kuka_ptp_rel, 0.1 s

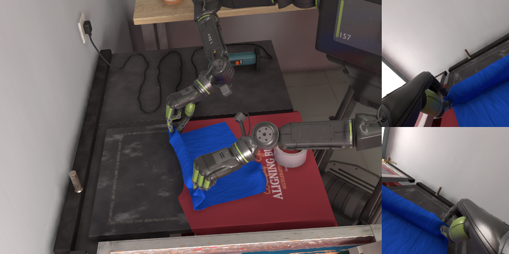R joints 71 65 -97 115 6 -68 113, 538 -330 73, 44 -1 -90, 78 -49 39, 0, tips 13 40 123, 16 56 125, 7 45 63, -10 43 56, -22 41 51. L joints 72 4 -88 60 -154 32 -121, 660 -121 77, 35 -23 -91, -79 44 -42, 0, tips 16 -34 124, 18 -52 126, 7 -45 63, -10 -43 56, -22 -42 51. Torso joints 396. Camera 1164 428 946, -50 -55 -66, -68 72 -8

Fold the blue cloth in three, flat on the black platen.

R: PTP_REL {A1 -1.67, A2 -0.48, A3 -0.47, A4 1.46, A5 -3.57, A6 -2.78, A7 1.90}
L: PTP_REL {A1 -0.50, A2 1.38, A3 -0.01, A4 2.49, A5 -0.49, A6 1.16, A7 0.63}
